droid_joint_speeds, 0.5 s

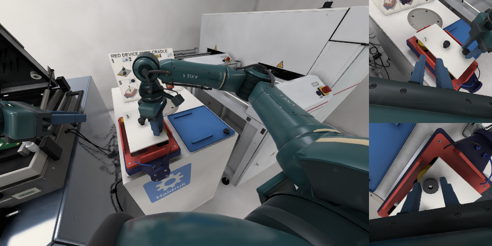R joints 92 31 -80 102 -86 100 -162, 439 -102 126, -1 0 -100, -80 60 0, 37. L joints 97 62 -82 125 -95 45 20, 468 102 228, 53 -65 -55, -77 -64 1, 20. Torso joints 381. Base. Head -27 40. Camera 105 -38 428, 68 -34 -65, -45 -89 0

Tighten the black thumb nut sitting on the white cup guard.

[0.00, 0.00, 0.00, 0.00, 0.00, 0.00, 0.18, 1.00, 0.00, 0.00, 0.00, 0.00, 0.00, 0.00, 0.00, 0.82, 0.000, 0.000, 0.000, 0.000, 0.00, 0.00]
